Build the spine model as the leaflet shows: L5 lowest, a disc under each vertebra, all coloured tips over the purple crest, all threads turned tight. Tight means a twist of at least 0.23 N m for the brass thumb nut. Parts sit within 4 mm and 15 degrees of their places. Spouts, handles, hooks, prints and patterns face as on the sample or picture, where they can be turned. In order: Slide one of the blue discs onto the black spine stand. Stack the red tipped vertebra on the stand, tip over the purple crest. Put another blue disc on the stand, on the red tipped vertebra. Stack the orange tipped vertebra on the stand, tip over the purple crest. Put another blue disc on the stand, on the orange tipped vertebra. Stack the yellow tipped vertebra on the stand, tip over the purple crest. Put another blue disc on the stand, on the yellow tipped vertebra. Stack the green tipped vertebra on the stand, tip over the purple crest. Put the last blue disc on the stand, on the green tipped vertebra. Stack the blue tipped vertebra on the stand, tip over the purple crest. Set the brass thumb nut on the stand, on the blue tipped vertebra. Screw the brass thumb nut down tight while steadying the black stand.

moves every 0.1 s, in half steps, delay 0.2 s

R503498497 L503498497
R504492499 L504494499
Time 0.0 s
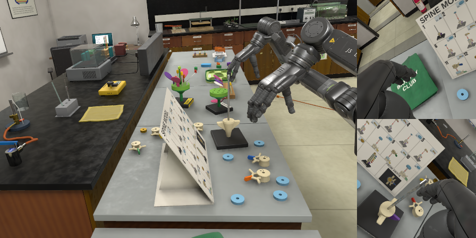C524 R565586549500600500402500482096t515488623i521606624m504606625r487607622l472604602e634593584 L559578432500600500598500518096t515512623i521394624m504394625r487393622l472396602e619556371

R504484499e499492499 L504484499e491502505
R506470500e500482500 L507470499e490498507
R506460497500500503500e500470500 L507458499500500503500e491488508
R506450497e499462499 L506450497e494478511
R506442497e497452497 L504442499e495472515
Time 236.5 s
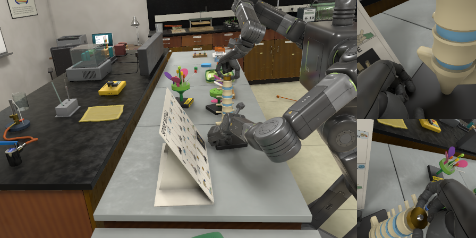C524 R546586543500600499434500575014t510527606i520566608m507546562r489543556l478542551e573515599 L538653532528587541582500443016t516475606i517431608m506457574r490460566l478461559e561593423

Rt513520491i501480488 Lt500504501i499499500
R499496501t506509497i500491496 Lt500509502i499494500
Rt499500500i499500500 Lt499509502i498493500
R497494500t498499500i498501500 Lt499508501i499493500
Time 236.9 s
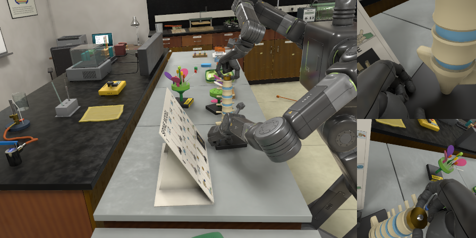C524 R546586543500600499434500575014t511527607i522566608m507546562r489543556l478542551e573515599 L539653532528587541582500443017t517476606i517431608m506457574r490460566l478461559e561593423

Rt500498500i499502500 Lt499506501i499495500
R503482503t501497500i500502500 L500498494i499496500
R505468509t501495500i500505499m500500501r500500501e520474504 L496490484t498504500
R514460533t502490501i498510499m500499505r501498503l500499501e544460524 L486478467t498497499i500504500m500500499r500500499
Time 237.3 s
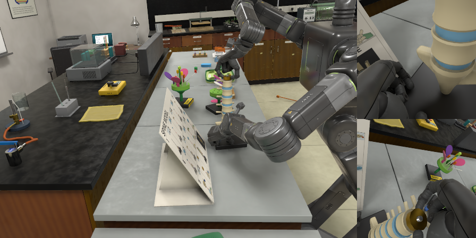C524 R545585543499600500435500576017t509524607i520568609m507546562r489543556l478542551e573514598 L539653532529587541582500443026t518482607i516424607m506457574r490460566l478461559e561593423

R526464563t502488506i496512505m500498507r500498506l501498505e562472557 L475468452t500491498i501509498m500500497r500500497l500500498
R538474590t504493504i496509505m500498508r500499504l500499504 L477456440t501489497i502510497l501500497
R543486605t504497502m500500506r500500503l500499502 L483444431t501501500i500498501m500500501r500500501l500500501
R542496606m500500504r500500502l501499504 L494438435t500504501l500500502
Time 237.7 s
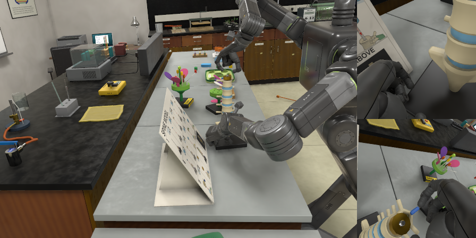C524 R549578555499600500435500576035t512512612i516581613m507543570r490541561l478540555e585510609 L534647522528587541582500443018t517476605i517431605m506457572r490460563l479461557e561586415

R539498600r500500502l501499504 L499440441
R530498576r500500502 L503452456
R521498552r500500502 L504466469
R512498527r500500502l500500501e532510520 L503480483
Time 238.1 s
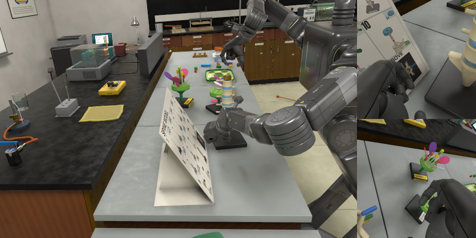C524 R557577575500600499435500576036t515512611i516582613m507543574r490541564l479539559e601518628 L533636511528587541582500443024t517480606i517426608m506457574r490460566l478461559e564576404

Re513500505
Rm500500501
hold
hold
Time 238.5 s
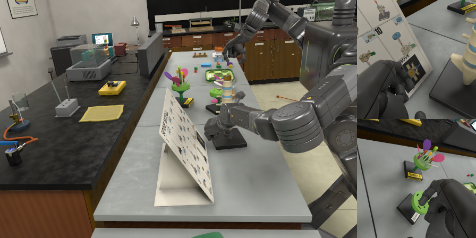C524 R558577578500600500435500576036t515512611i516582613m507543574r490541565l478539560e606520631 L534634509528587541582500443024t517480606i517426608m506457574r490460566l478461559e565574402

hold
hold
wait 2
R495498488500490500500t501505495i500496494 L501506510t500496500i500505500
R485500478500478500500t502510495i501490495 L501516521
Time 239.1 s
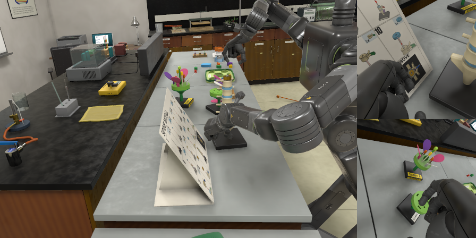C524 R558577578500600500435500576036t515512611i516582613m507543575r490541565l478539560e605520631 L534634509529587541582500443024t517480606i517426608m506457574r490460566l478461559e565574402

R478502468500464500500t502511496i501489496 L500528538i500505500e482522536
R476504465500454500500t501506499i500498499 L500538552t500497500
R474504464500448500500t501506498i501495498m500500498r500500499l501500499 L505548567
R476504465500446500500t500497500i501497500m499500500r500500501l501500500 L512548571t500500499i500503499
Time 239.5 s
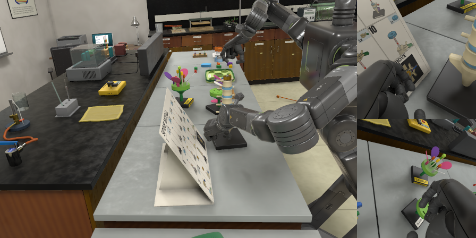C524 R554578573500600500420500560020t517522607i517572608m507543575r490541565l478539560e604521630 L533639516529587541582500443017t517476606i517431608m506457574r490460566l478461559e561579409

R477502467499446501500t500499500i501496500e507514507 L519542564t500501500i500501500
R479502465499444501500t500502501i500498501m500500501 L524536552t501500500i500502500
R479502462499444501500 L521528535t501495499i501504498m500500498r500499498l501500498
R477504461499444501500t500504499i500495499m500500499r500500499 L515520519t500499500i500499500m500500501r500500501l501500500
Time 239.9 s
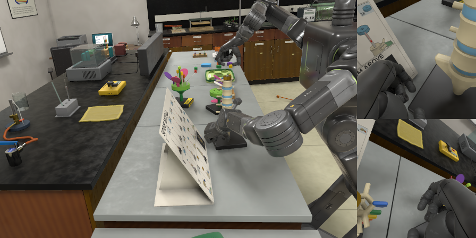C524 R549579567500600500405500530019t517522606i518568607m506543574r490541566l479539560e604524632 L536648528529587541582500443016t517476606i517433608m506457574r490460566l478461559e560589420

R474508461500446500500t501512496i502487495m500500497r500500497l500500498 L508510509m500500501r500500501
R474514461500450500500t500501500i500501500m500501500r500499500l500501500
R483522470499466501500t500497501m500500501r500500501l500500501
R492526483499484501500m500500502l500500501e490508498
